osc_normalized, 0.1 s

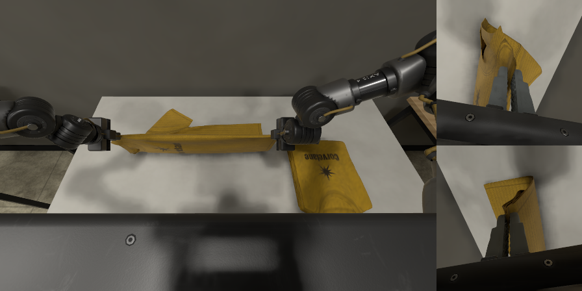R 484 -229 207, 50 0 -87, -87 0 -50, 5. L 484 405 207, 50 0 -87, 87 0 50, 7. Base. Head 0 60. Camera 117 0 772, 50 0 -87, 0 -100 0

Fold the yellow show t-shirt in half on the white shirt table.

[-0.070, 0.005, -0.059, 0.000, 0.000, 0.000, 0.88, -0.063, 0.005, -0.062, 0.000, 0.000, 0.000, 0.88, 0.000, 0.000, 0.000, 0.000, 0.000]
